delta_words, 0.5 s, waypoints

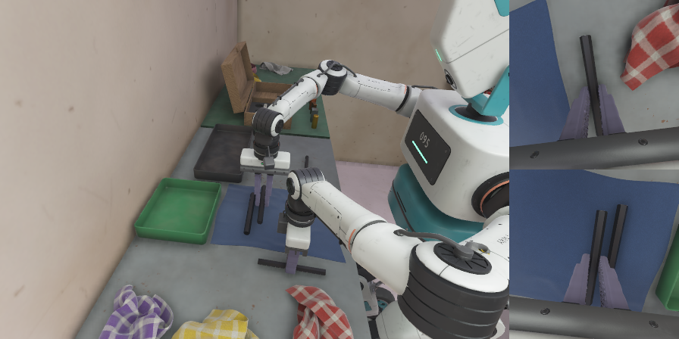R 47 573 636, 0 100 0, -99 0 11, 16. L 116 608 442, 0 100 0, -16 0 -99, 16. Base. Camera 624, 2 58 81, 100 -4 0

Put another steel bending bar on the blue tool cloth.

R left 3 down 21 near 7 tipaway 0 close 6 L right 0 tipaway 0 close 8 B500500500
